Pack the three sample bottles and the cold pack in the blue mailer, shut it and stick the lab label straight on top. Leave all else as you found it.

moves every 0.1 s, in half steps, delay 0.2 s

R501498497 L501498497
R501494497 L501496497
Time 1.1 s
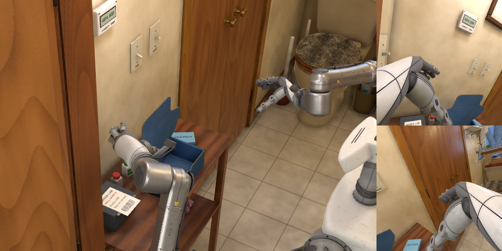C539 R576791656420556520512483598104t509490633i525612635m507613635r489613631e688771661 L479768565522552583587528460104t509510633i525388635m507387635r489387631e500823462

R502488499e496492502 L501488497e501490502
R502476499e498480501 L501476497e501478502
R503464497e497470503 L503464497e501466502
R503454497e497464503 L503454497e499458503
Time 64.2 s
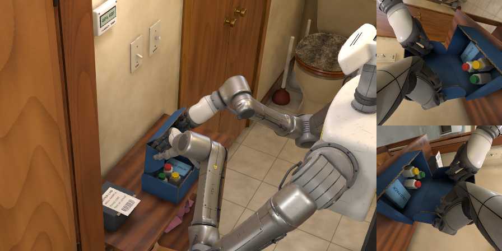C539 R511816641445570546436500423000t516537634i524551633m506553635r489560630e624825650 L492816603431570518476501403000t516464634i524449633m506449635r489442631e529817495

R532528483520500537500t499516494i499494497m500495497 L533528485518498538500t499482494
R530532483520500539500t499517494i499493497m500494497r500499500 L531532485520500539500t499480493i498509496m499508495
R529534486522498538500t499518495i498492497m500493497 L528534484519502542500t499480493i498508497m500508496
R529536490523492536500t499517495 L523536482515508541500t499480493
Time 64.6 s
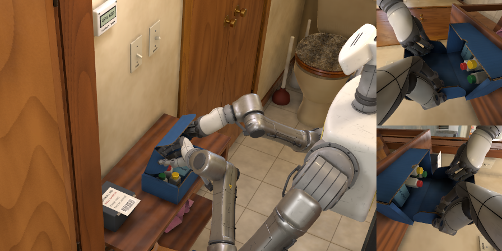C539 R516819639431550553436494423000t516537633i524551633m506553634r489560630e639832642 L497819601417550524476506403000t516464634i524450633m506449635r489443630e542826488

R526536496525486531500t498517494r500499500 L518536482510514539500t499480493
R522534502526482526500t498518494i499491496 L512534482505518534500t499480493
R519528505523482519500t498518494 L508528484501518530500t499480493
R512518504515488511500t498517494r500499500 L504518488501512519500t499480493
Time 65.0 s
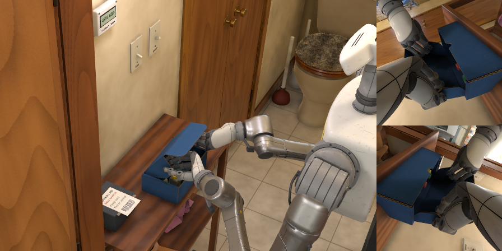C539 R521825637419524554443492418000t516537634i522551634m507553635r489559630e657835634 L501825598409524534467508406000t516464634i525451634m507449635r489444630e561833479

Rt498517494 Lt499480493
Rt498517494 Lt499480493i497508496
Rt498517494r500499500 L499502498498500501500t499481494
Rt498517494 Lt498481494
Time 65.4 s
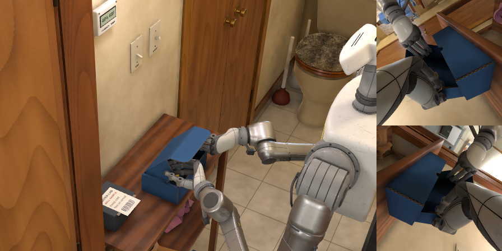C539 R523827637414513549450496414000t516538634i523551634m507553635r489558630e663833638 L502827596410513541460505409000t516464634i525450634m507449636r489444630e567833474

Rt497517494 Lt498481494i498509496
Rt497517494r500499500 Lt499485495i499507497m499506497
Rt497516494 L499500498t499495499i500502499m500502499
Rt497516494i499490495 L501500497t500501500i500500499m500499500
Rt497516494r500499500 Li500499500r500499500
Rt497516494i498491495 L503500497t500501500r500498500
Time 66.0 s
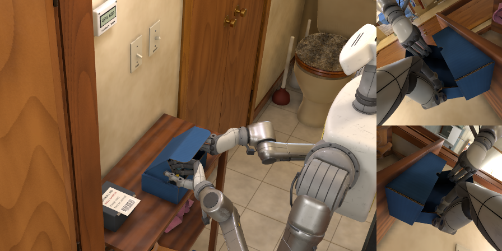C539 R523827637414513549450496414000t516538634i523551634m507553635r489556630e663833638 L502827596410514541459504409000t516464634i524450634m507448636r489444630e566833474

Rt497517494i496492496 L505498496i500499500m500499500
Rt497517494r500499500 L510496494t500503499i500498499m500498499r500496500
Rt497516494i498491495 L525494488t499506499i500491499m500491500r500493501
Rt497516494i499490495 L543494483501500497500t499508500i500482501m499487500r500490501
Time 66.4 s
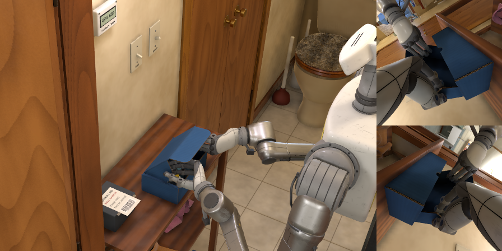C539 R523827637414513549450496414000t516538634i524551634m507553635r489556630e663833638 L502827596410514541460504409002t516465634i524447634m508446636r489442630e567833474

Rt497516494r500499500 L558496483503502490500t498509500i501482501m499483500r500490501
Rt497516495m499494497 L568498487504504479500t498510500i501485501m499485499r500487500
Rt497517495i497491496r500499499 L575488493507504465500t498510500i501489501m500487499r500489500
Rt496517495r500498499 L576474501511504452500t498511500i500489501m500489500r500488500
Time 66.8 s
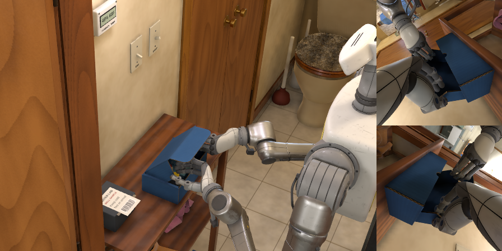C539 R523827637414513549450496414000t516537634i525551633m507553635r489555631e663833638 L510827593410516541459506409025t515473634i524431635m507433636r489432631e572833470

Rt496517494r500499500 L565454510513504447500t498511500i500489500m500489500r500488500
R501500502t496516494i498490495 L548442517514502445500t498511500i500489500m500489500r500488500
Rt496516494m499493496 L528438525513500443500t498511500i500489500m500489500r500488500
Rt496516494r500498499 L511438532511498443500t498511500i500489500m500490500r500489500
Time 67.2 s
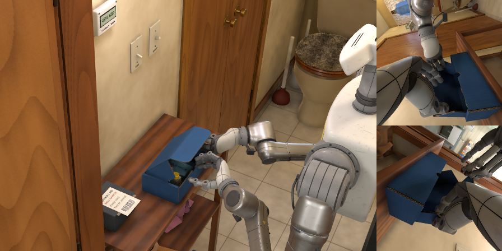C539 R523827637414513549450496414000t516538634i523551634m507553635r489555631e663833638 L525823593420539545461524411053t513486634i525417635m507417635r489416631e572833468

Rt496516494 L497436536509496442500t498510500i500490500m500490500r500489500
Rt496517494m499494497 L489438537505494444500t498510500i500490500m500490500r500490500
Rt496517494r500499500 L483440537503496443500t499505500r500494500
Rt496517494 L477444538503496443500t500501500
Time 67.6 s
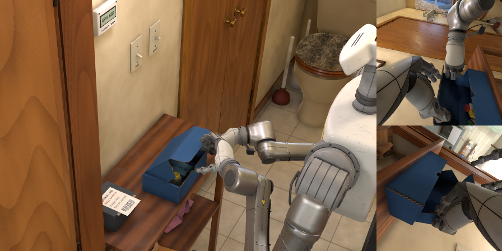C539 R523827638414513549450496414000t516537634i524551633m507552635r489554630e663833638 L529812599440564549477545413081t510501634i525403635m507403635r489401631e562833480

Rt496517494 L468450539503496443500t500498500
Rt495517494 L460460540503496443500t500498500
Rt495517494i498490495 L454476540504498442500t500497500
Rt495517494r500498499 L451492539507500443500
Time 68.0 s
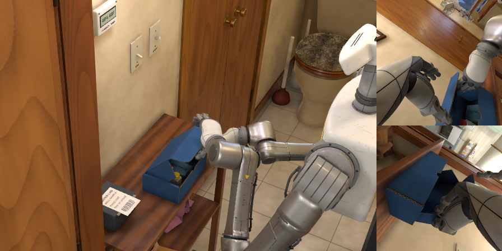C539 R523827638414513549450496414000t516537634i524551633m507552635r489554631e663833638 L525801607470582548500551414092t509505634i525396635m507396635r489396631e548830498

Rt495517494 L455506533508500451500
Rt495517494 L463514526508498462500e502500521
Rt495517494r500499500 L478512515506498478500
Rt495517494
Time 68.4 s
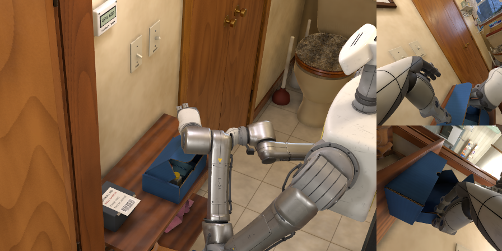C539 R523827638414513549450496414000t516537634i525550633m507552635r489554631e663833638 L517799616503586551520550416089t510502634i525396635m507396635r489396631e540825506

Rt495517494
Rt495517494r500498499
Rt496513496i497493497m499496498r500499499 L501500497
Rt498504499i499498499m500499499r500499500 L504506498500498500500
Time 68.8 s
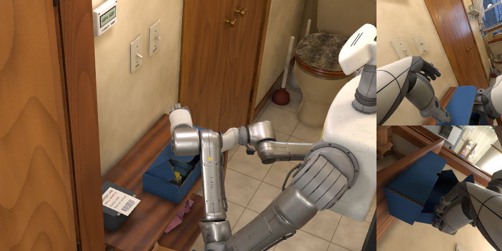C539 R523827638414513549450496414000t516537634i525550633m507552635r489554631e663833638 L514801618511584554526549417089t510502634i525396635m507396635r489396631e541826508

R504500498t500499500i501500500m500501500r500501500 L506512498
R506500498i501501500 L506510500
R506498498m500501500r500501500
R507498497t500499500i500501500r500502500 L504500498t500500499
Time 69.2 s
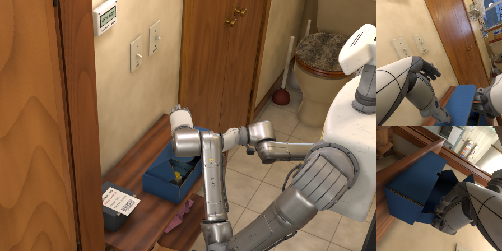C539 R523827638414513549450496414000t516536634i525551634m507553635r488554631e663833638 L514802618511584554527550417089t510502634i525396635m507396635r489396631e543827508

R510496494t500497500i500503500m500503500r500503500
R523494486t499494500i501511501m500508500r500509500
R537494480t499492500i501515501m500512500r500510500
R547498489496498495500t498490500i501517501m500512499r500514500
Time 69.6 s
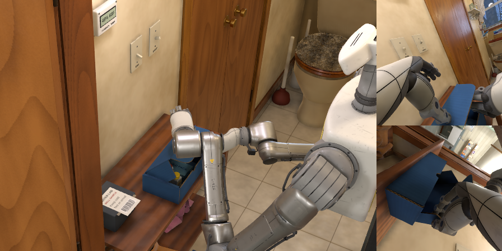C539 R524827637414513549450496414004t516534634i526553634m507555635r488556631e665833637 L515803618511584553527549417089t510501634i525396635m507396635r489396631e543827507

R552502505488494487500t498490500i499515501m499513500
R548502532479492480500t499492500i498511501m499513501r500511500
R540504555472492473500t499496500r500508501e526430617
R512498573464492471500t500499500e498416637
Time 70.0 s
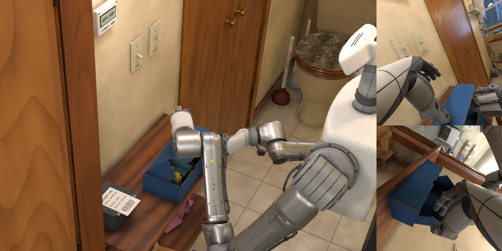C539 R534827636414521546452494413035t514522634i526574635m507572635r488572631e675827645 L515803618511584554527550417089t510501633i525396635m507396635r489396631e543827507

R484490578461494468500t500502500e466404644
R457488576460496467500t500503500r500501500e434402635
R440486565461498468500e415402619 Lt500500501
R429488553463500468500t500502500e400406599
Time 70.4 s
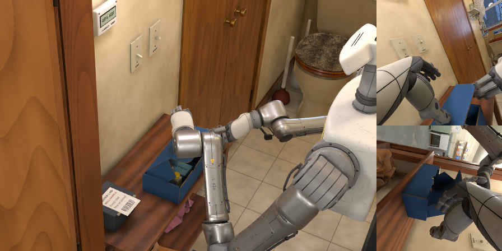C539 R536828648418545535454483413042t514520634i525578636m506579636r488579632e673814666 L515803618511584553527549417089t510502633i525396635m507396635r489396631e543827507

R422490543467500468500
R419492529470500469500
R419496518473498470500
R422500504475496471500
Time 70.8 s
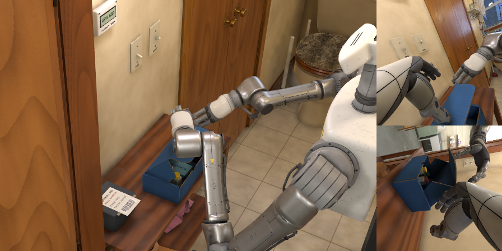C539 R522828660431570520449472418040t514522634i525578636m506579636r488579632e654795686 L515803618511584553527549417089t510501634i525396635m507396635r489396631e543827507

R427506491478494472500 Lt500501499
R432514472478490472500e388482490
R437520457478484472500
R437530441478478472500
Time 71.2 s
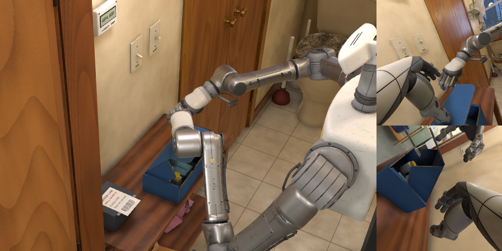C539 R506829662446584504445469423040t514523634i525578636m506579636r488579632e632781693 L515803618511584553527549417089t510501634i525396635m507396635r489396631e543827507

R439538430478474472500 Lt500501500
R449540424478474472500
R463538426481476475500
R479530437484480481500
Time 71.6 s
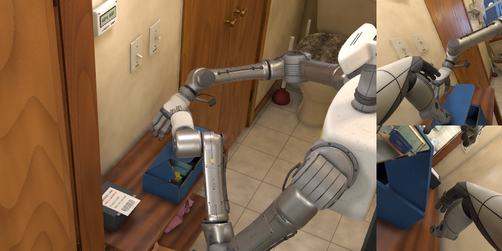C539 R494836651465592484450467420040t514523634i525578636m506579636r488579632e608783685 L515803618511584553527549417089t510501634i525396635m507396635r489396631e543827507

R490524450488484486500 Lt500502500
R498512473
R502504488
R502498499500500500500
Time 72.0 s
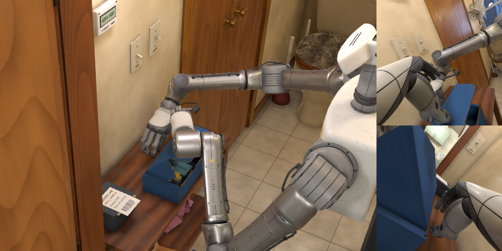C539 R489843637482593468457463417040t514523634i525578636m506579636r488579632e591786673 L515803618511584553527549417089t510501634i525396635m507396635r489396631e543827507

hold
hold
R505496496 L507512497499498503500
R507496495500498500500 L514524497496496506500
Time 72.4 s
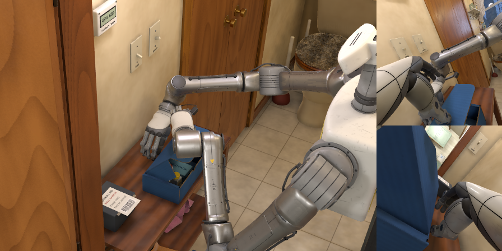C539 R489844636483593467458463417040t514523634i525578636m506579636r488579632e589787671 L515803618511584553527549417089t510502634i525396635m507396635r489396631e543827507

R508496494 L518530497494496507500
R508496494500498500500 L517530499493498509500
L515534500490498513500
L512536502489498515500
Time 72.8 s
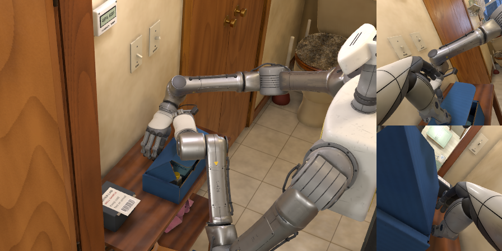C539 R490844635484593466459463417040t514523634i525578636m506579636r488579632e590787672 L516807617507585551527548417089t510502634i525396635m507396635r489396631e546829507

L506536504489498515500
L500534506489498515500
L495532509489500515500t500499500
L491528510489500515500
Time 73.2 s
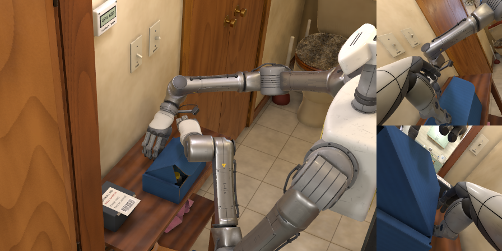C539 R490843635484593466459463417040t514523634i525578636m506579636r488579632e590787672 L518814618498589545524544413090t510503634i525396635m507396635r489396631e549830506

L491526510489500515500
L490524508491502515500t500497500
Ri501501499 L498524505493506514500
L503524501496506510500
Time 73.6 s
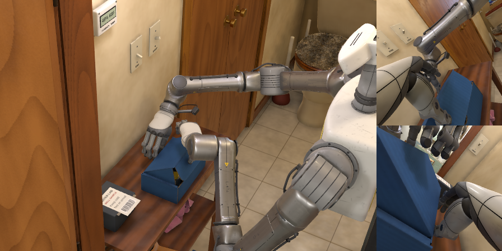C539 R490843635484593466459463417040t514523634i524578636m506579636r488579632e590787672 L517820620488592536520538410091t510504633i525396635m507396635r489396631e549830508

L506524500498506505500t501496501
L506524498497504503500
L507522497496504502500
Ri502502501 L510520498494504500500t501495501
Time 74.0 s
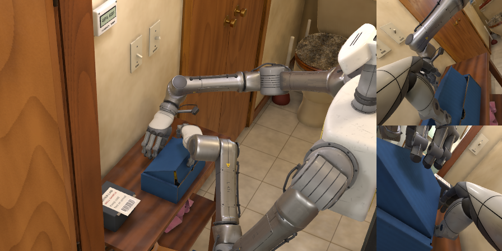C539 R490844635484593466459463417039t514523634i524577635m506579636r488579632e590787672 L517825620483593532515535407091t510503633i525396635m507396635r489396631e548829508

L512518497489500500500
L514516498484496498500e485492515
R503498497501498502500i501502500 L516518498481494497500e476488516
L514520497483494496500t500499500i501502500e476486514
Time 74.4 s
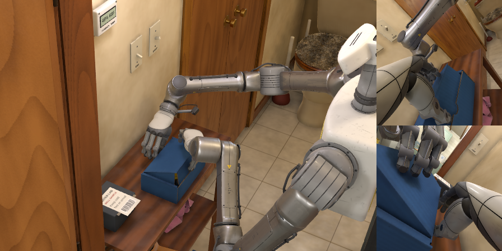C539 R490844635484593466459463417040t514523634i525579635m506579636r488579632e590787672 L519829620482595527514529405089t510501634i525395635m507396635r489396631e549830508

Ri500501500 L510520498488496496500t500502500e487492510
L507522497490498497500i501503501
L507522497491498499500t500502500
Ri499500500 L506522498494500500500t500501500
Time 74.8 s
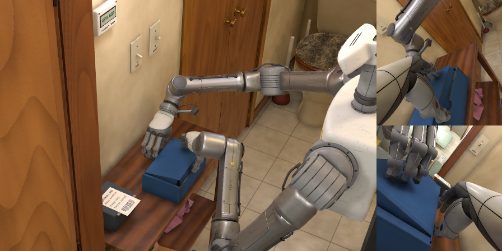C539 R490844635484593466460463416040t514523634i526580635m506579636r488579632e590787672 L521833619484597516519519404087t510499634i524395635m507396635r489396631e545828510

L504514498i501504501
Ri500499500 L501506497
Ri500499500
hold
